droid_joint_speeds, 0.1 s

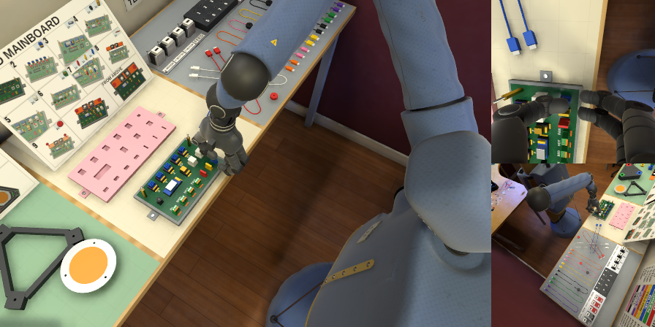R joints 133 26 -113 130 -64 22 10, 568 -47 771, 9 1 -100, -100 -4 -9, 14, tips 0 -18 155, 15 19 160, -15 18 160. Torso joints 321. Base. Camera 235 357 1618, 27 -44 -85, -83 -56 3

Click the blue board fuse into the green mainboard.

[0.03, 0.01, 0.02, -0.02, -0.02, 0.05, -0.02, 0.88, 0.000, 0.000, 0.000, 0.000, 0.000, 0.000, 0.000, 0.000, 0.000, -0.001, 0.000, 0.000, 0.00]
